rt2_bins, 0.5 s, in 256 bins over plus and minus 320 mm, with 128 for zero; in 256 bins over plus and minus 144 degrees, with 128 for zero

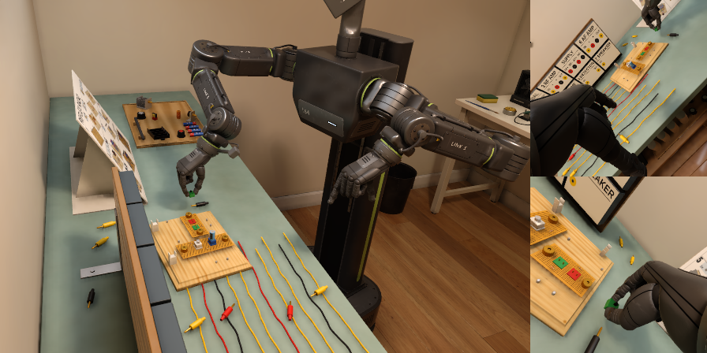R 574 -7 69, 0 -1 -100, 99 -14 0, 3, tips 14 28 104, 15 49 106, 6 37 53, -9 36 47, -18 35 43. L 379 362 181, 0 0 -100, -91 42 0, 60, tips 13 11 103, 13 -88 104, 5 -36 62, -9 -33 56, -18 -33 51. Base. Camera 1073 869 679, -57 -66 -48, -78 62 8

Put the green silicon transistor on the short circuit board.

0 138 152 122 128 128 124 255 128 128 128 128 128 128 128 128 128 128 128 128 128 128 128 128 128 128 128 128 128 64 128 128 128 128 128 128 128 128 128 128 128 128 128 128 128 128 128 128
